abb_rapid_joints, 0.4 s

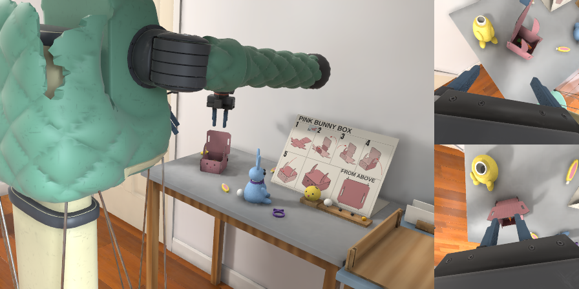R joints 85 10 -100 88 -95 79 55, 749 178 189, -1 0 -100, 41 -91 0, 34. L joints 34 74 -55 126 -115 48 3, 631 320 162, 40 -42 -82, -73 -69 0, 110. Torso joints 783. Camera -674 -981 707, 73 60 -32, 65 -76 6
T_ROB_R: MoveAbsJ [85.1,10.0,-99.6,87.8,-94.6,79.3,54.6], vmax, fine, tool0;
T_ROB_R: g_MoveTo 34.0;
T_ROB_L: MoveAbsJ [34.2,73.6,-54.6,126.1,-115.2,47.8,3.4], vmax, fine, tool0;
T_ROB_L: g_MoveTo 110.0;
Set_torso [782.9];

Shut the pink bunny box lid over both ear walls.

T_ROB_R: MoveAbsJ [84.3,10.2,-100.0,87.8,-95.5,78.3,55.1], vmax, fine, tool0;
T_ROB_L: MoveAbsJ [34.2,73.6,-54.6,126.0,-115.1,47.8,3.2], vmax, fine, tool0;
